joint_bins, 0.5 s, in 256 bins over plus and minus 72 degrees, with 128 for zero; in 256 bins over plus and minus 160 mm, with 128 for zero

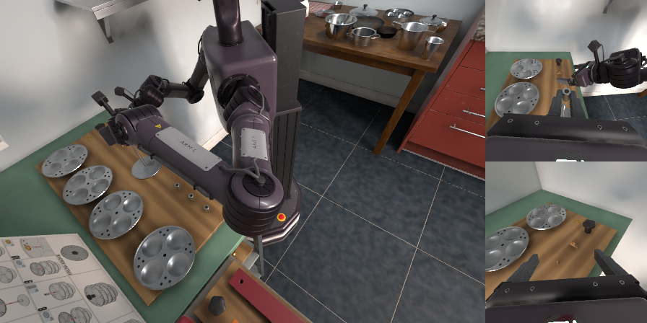R joints 28 20 -37 125 -43 -101 -90, 521 -82 890, 81 -14 -57, -17 -98 0, 110. L joints 128 79 -110 134 -37 17 -81, 444 94 1016, 39 -76 -53, -89 -46 0, 14. Torso joints 577. Base. Camera 173 708 1460, -9 -63 -77, -96 25 -9

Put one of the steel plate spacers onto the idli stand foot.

128 128 128 128 128 128 128 255 123 130 125 129 130 124 123 19 128 128 128 128
